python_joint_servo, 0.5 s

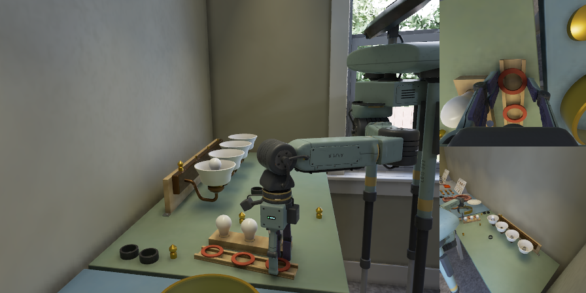R joints -68 94 88 65 87 93 43, 753 370 29, 0 0 -100, 64 76 0, 56. Torso joints 610. Base. Camera 1040 1029 454, -23 -95 -21, -97 25 -5
arm.servo_j([-1.179, 1.636, 1.538, 1.130, 1.525, 1.630, 0.747])
arm.gripper.move(0.056)
torso.move(0.610)
base.move(0.000, 0.000, 0.000)

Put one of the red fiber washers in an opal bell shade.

arm.servo_j([-1.176, 1.754, 1.466, 1.145, 1.445, 1.741, 0.710])
arm.gripper.move(0.051)
